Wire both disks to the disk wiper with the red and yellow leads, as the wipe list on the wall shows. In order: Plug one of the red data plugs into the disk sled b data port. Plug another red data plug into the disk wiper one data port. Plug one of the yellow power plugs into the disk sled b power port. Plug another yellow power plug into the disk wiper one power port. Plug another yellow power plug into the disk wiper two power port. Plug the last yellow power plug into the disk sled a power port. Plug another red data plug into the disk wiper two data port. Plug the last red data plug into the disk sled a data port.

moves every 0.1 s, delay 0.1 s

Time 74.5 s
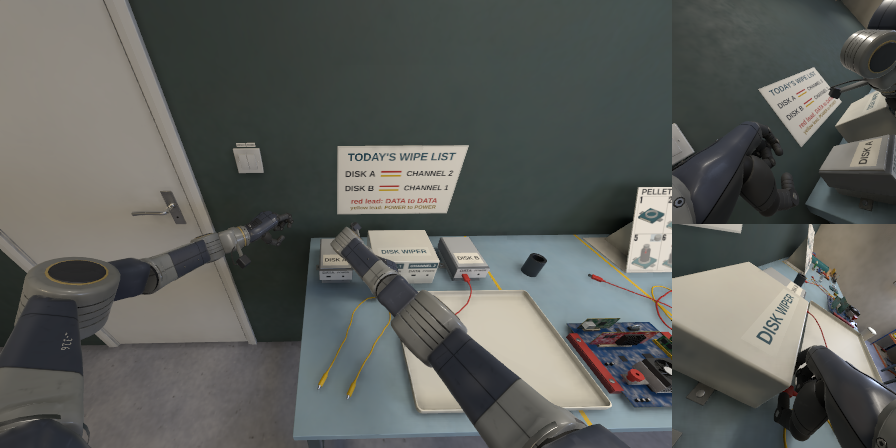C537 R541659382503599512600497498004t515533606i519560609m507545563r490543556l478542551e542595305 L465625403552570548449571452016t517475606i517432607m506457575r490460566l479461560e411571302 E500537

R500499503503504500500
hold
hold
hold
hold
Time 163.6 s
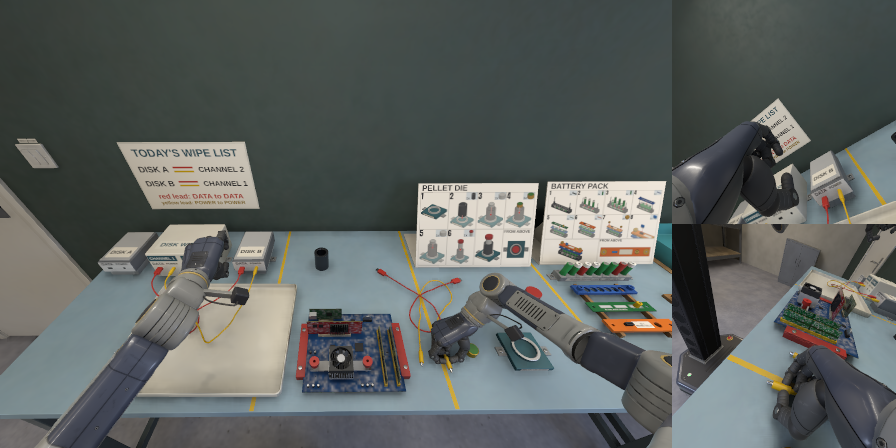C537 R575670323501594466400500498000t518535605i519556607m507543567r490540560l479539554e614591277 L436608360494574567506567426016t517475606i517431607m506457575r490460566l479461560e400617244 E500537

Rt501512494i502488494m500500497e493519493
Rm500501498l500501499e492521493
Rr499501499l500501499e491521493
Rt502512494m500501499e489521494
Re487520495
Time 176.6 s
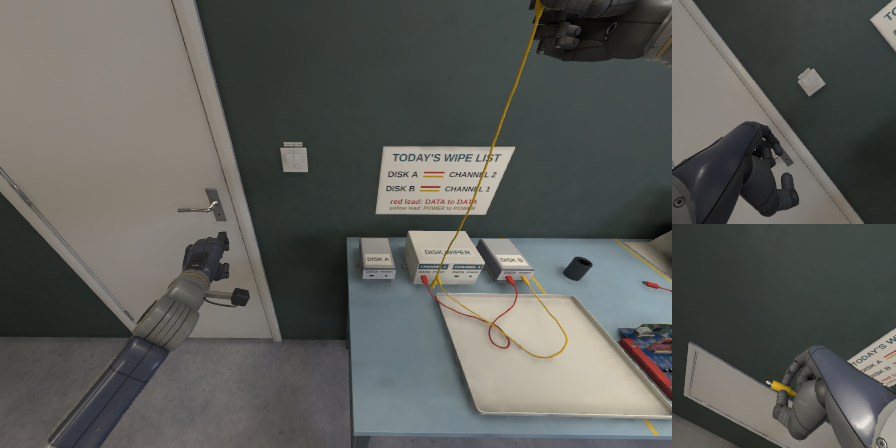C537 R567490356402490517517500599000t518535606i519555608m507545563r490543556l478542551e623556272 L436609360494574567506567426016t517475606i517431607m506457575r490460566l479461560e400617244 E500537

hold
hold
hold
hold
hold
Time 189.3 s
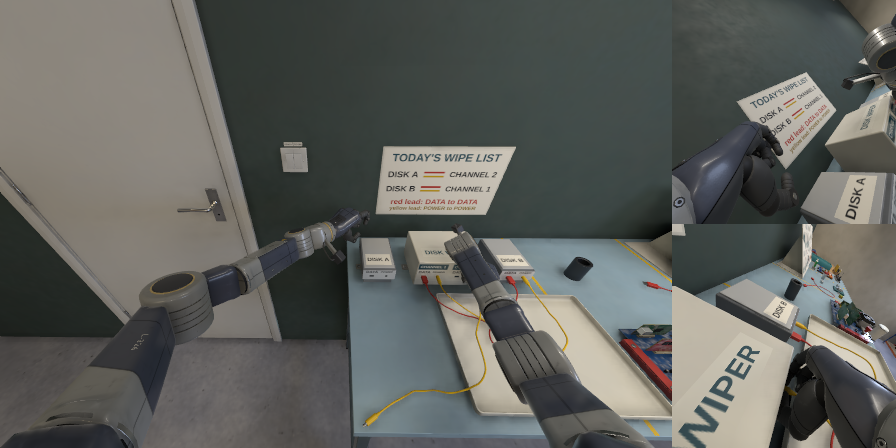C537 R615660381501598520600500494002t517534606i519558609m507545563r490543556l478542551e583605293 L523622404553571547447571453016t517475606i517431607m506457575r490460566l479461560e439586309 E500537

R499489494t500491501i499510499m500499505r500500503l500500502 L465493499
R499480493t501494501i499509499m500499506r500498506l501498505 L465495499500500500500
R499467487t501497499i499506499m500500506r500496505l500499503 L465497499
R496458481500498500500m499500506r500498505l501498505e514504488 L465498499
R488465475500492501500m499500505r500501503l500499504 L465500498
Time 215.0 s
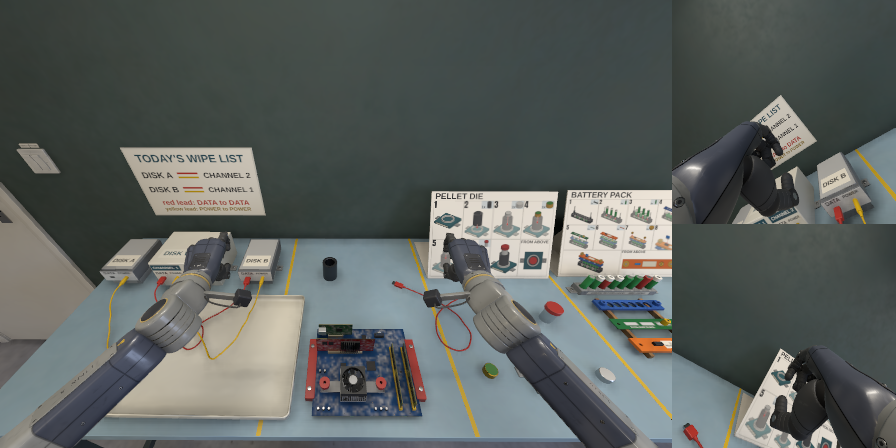C537 R571609359506574567507433574013t517527606i517567608m506544574r490540566l479539560e614612244 L436609360494574567506567426016t517475606i517431607m506457575r490460566l479461560e393607247 E500537

B500464500
B500468500
B500473500
B501477500
B501482500
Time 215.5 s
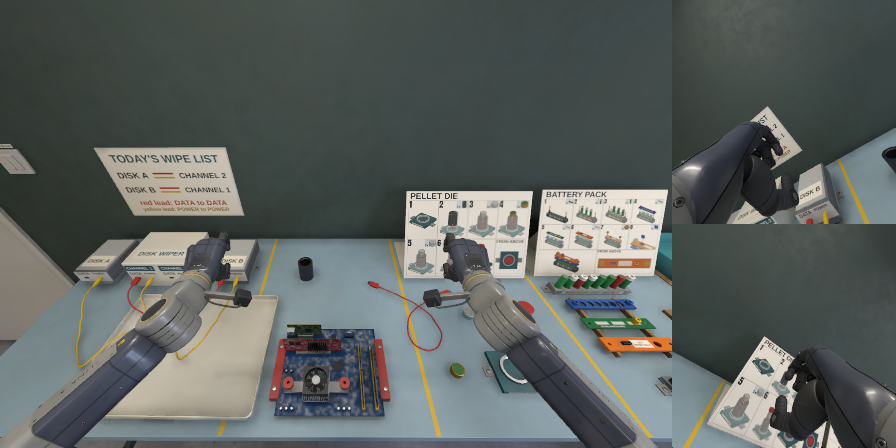C537 R571609359505574567507433574013t517527606i517567608m506544574r490540566l479539560e611612244 L436609360494574567506567426016t517475606i517431607m506457575r490460566l479461560e390607247 E500537

B500486500
B500490500
hold
hold
hold
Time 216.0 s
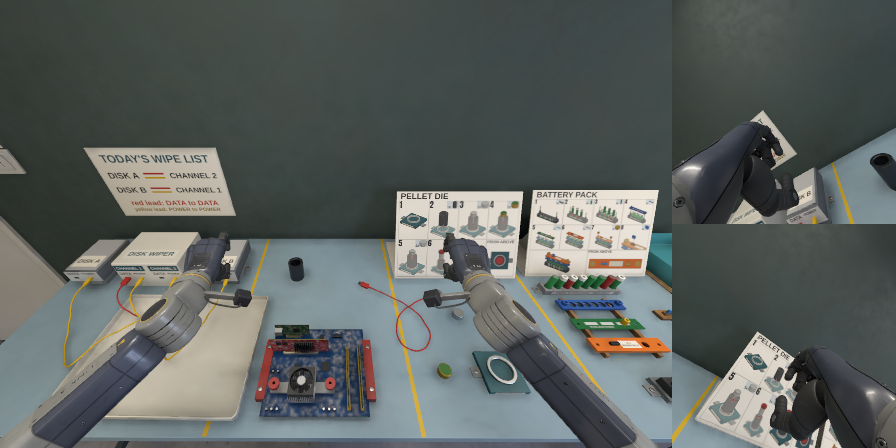C537 R571609359505574567507433574013t517527606i517567608m506544574r490540566l479539560e611612244 L436609360494574567506567426016t517475606i517431607m506457575r490460566l479461560e390607247 E500537

hold
hold
hold
R492511506494503504500t500498500i500502500
R482522513488506508500
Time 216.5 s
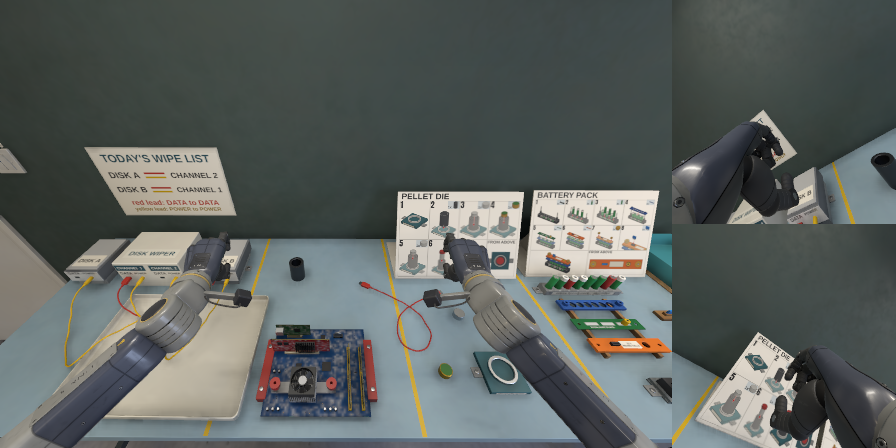C537 R571609359506574567507433574013t517527606i517567608m506544574r490540566l479539560e612612244 L437609360494574567506567426016t517475606i517431607m506457575r490460566l479461560e391606247 E500537

R477526516486506509500
R477526516486506509500e487500539
R477526514486507509500e486497538
R478525514486507509500
R479526515486507509500
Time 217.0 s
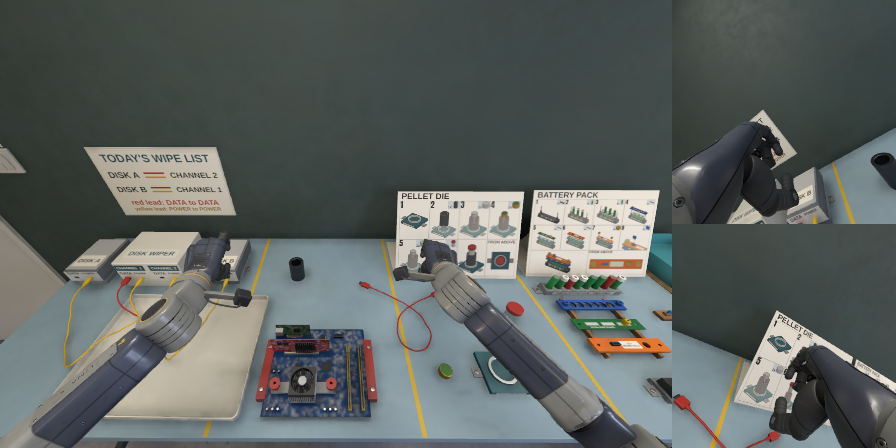C537 R560623367498589545526457586016t517526606i517569608m506544574r490540566l479539560e605613264 L437609360494574567506567426016t517475606i517431607m506457575r490460566l479461560e391606247 E500537

R477528516486506509500
R475531518487506509500
R473534519488506509500e476495530
R471536519490505508500e475495527
R472535519493505507500e473496524
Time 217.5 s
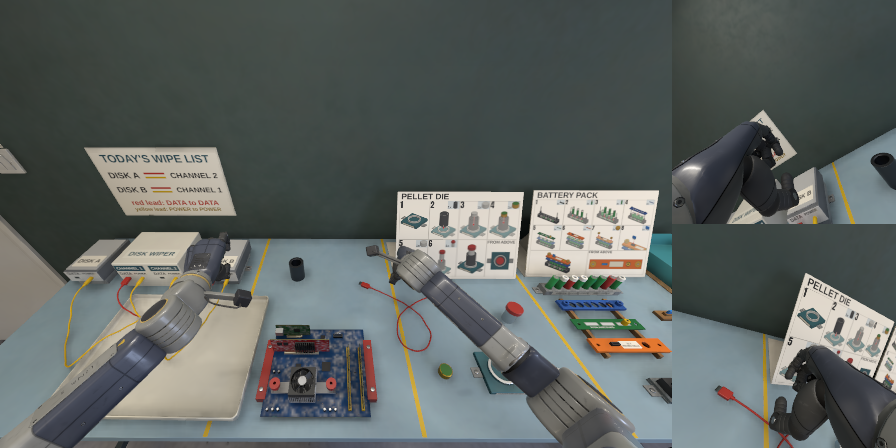C537 R546641376486597521541486590016t517526606i517569608m506544574r490540566l479539560e593611282 L437609360494574567506567426016t517475606i517431607m506457575r490460566l479461560e391607247 E500537

R476531516495504506500
R481524512496502505500
R489512507498501503500
R497503502
hold
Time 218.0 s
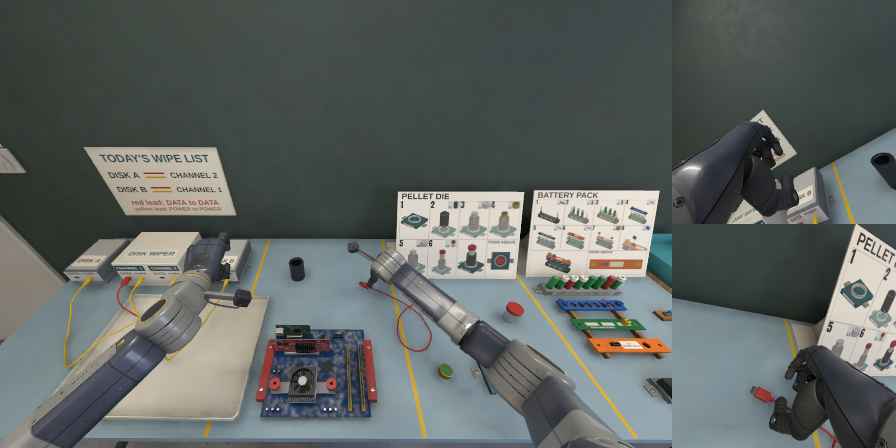C537 R533656384477597512547500588016t517526606i517569608m506544574r490540566l479539560e581610291 L437609359494574567506567426016t517475606i517431607m506457575r490460566l479461560e391606247 E500537

hold
R498513499
R494527501
R493529502500501500500
R495523502
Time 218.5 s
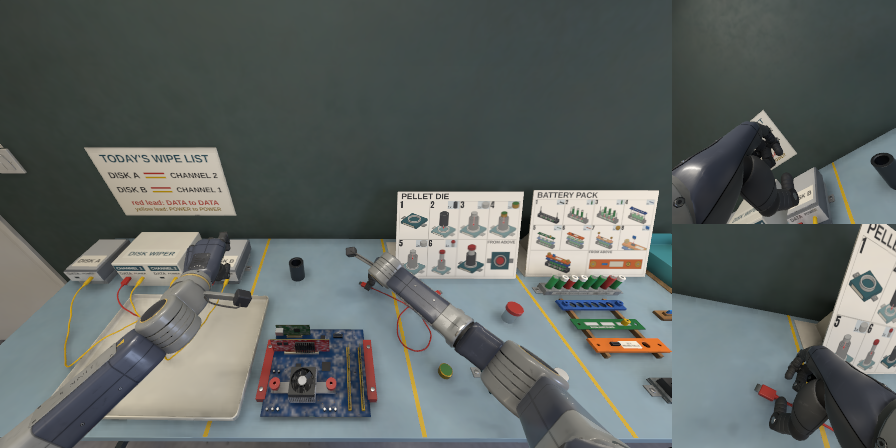C537 R532662384477597512547500588016t517526606i517569608m506544574r490540566l479539560e579611291 L437609359494574567506567426016t517475606i517431607m506457575r490460566l479461560e391607247 E500537

R496517501501500500500
R498511500
R499505499
hold
hold
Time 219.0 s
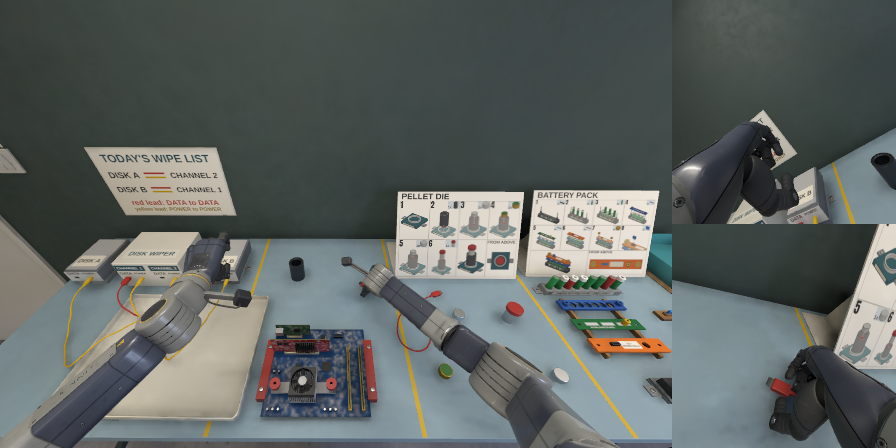C537 R530670385477597513548500588016t517526606i517569608m506544574r490540566l479539560e575612291 L437609359494574567506567426016t517475606i517431607m506457575r490460566l479461560e391606247 E500537

Rt500499501
Rt500504501i500496500
R500502499i500495500
hold
R501503499i501495500
Rt501502500i501495500
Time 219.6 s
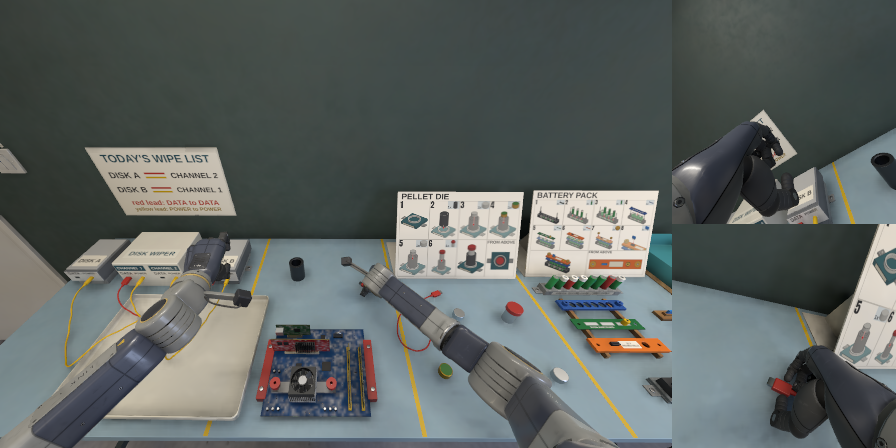C537 R530670386477597513548500588010t517529606i518564608m506544574r490540566l479539560e575612291 L437609360494574567506567426016t517475606i517431607m506457575r490460566l479461560e391607247 E500537

Rt500502500i500495500
Rt500503500i500495500
Rt500501501i499500500
R501503498t500503499i500497498m500500499r500500499l500500499
Rt501507497i502493496m500500497r500500497l501500497
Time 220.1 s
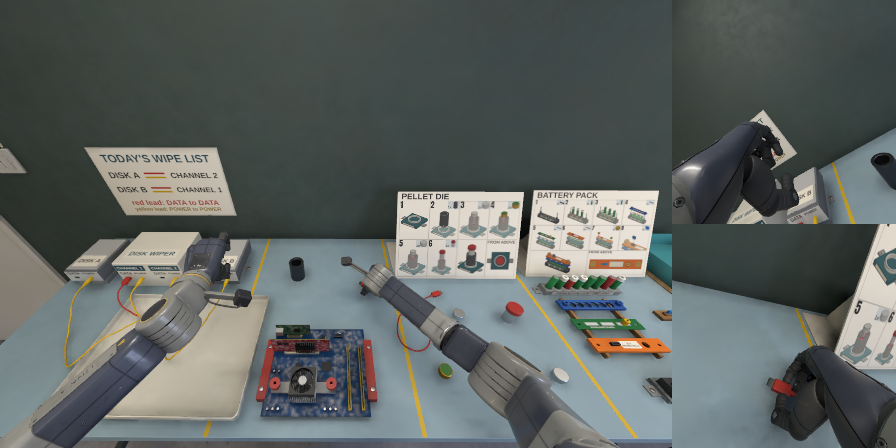C537 R530670386477596513548499588006t518531606i518560608m506544574r490540566l479539560e575612291 L437609360494574567506567426016t517475606i517431607m506457575r490460566l479461560e391607247 E500537

Rt501510495i502489494
R501503498t500509496m500500497r500500497l501501497
Rt500510495i502488494m500500497r500500497l501501497
Rm500500497
Rm500500497r500500497l500500498
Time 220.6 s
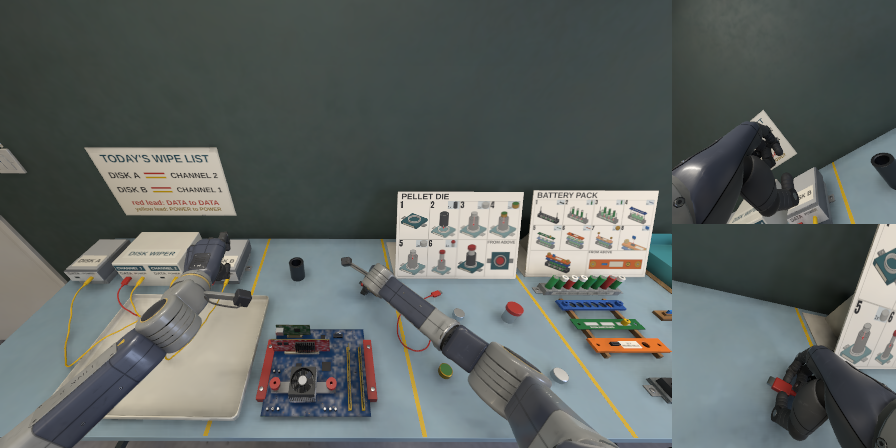C537 R530671386477596513548499588005t518532606i518560607m506544569r490540561l479540555e575613291 L437609360494574567506567426016t517475606i517431607m506457575r490460566l479461560e391607247 E500537

R501500498t500511495i502487494m500500497r500501497l500500498
R502481497m500500497l500500498
R505458496500500502500i503486493m500500497r500501498l500501498
R509447494502499505500t500510495i502487493m500500497r500501498e521494496
R514447490503497508500t501512494i503486492m500501498l500501499e525497491
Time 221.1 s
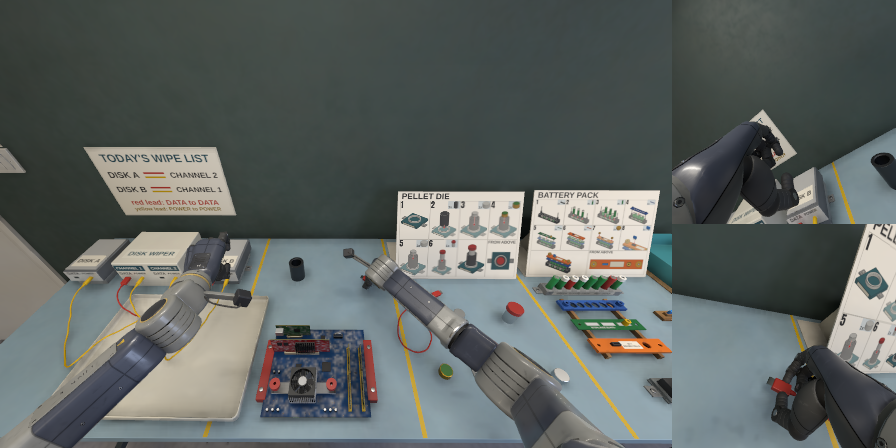C537 R531659384475596513548500588004t518532606i520560608m507544565r490541558l479540552e578612290 L437609359494574567506567426016t517475606i517431607m506457575r490460566l479461560e391606246 E500537

R517449488504497509500m500501498r499501499l500501499e525500487
R518451488504497510500r499501499e523500486
R518452488505496511500e522499486
R518451488505496511500e520498486
R517451487505497512500e517498487
